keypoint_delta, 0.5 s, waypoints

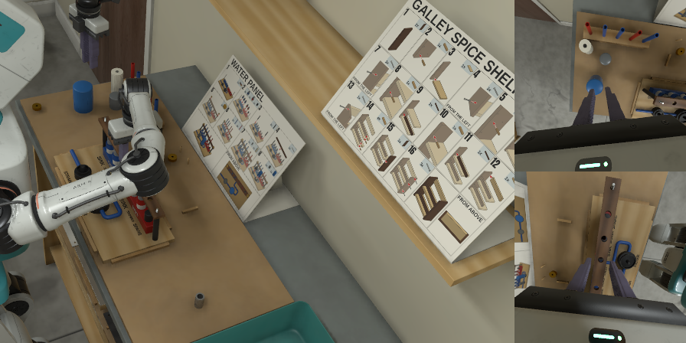R -133 1300 1301, 0 100 0, -87 0 -49, 44. L -312 1247 1675, 0 100 1, 71 0 -70, 25. Base. Camera 1452, 11 69 71, 99 -15 0

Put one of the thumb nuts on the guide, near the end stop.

R537455441492500513511501488 L573505440521499478509499539 B500500500
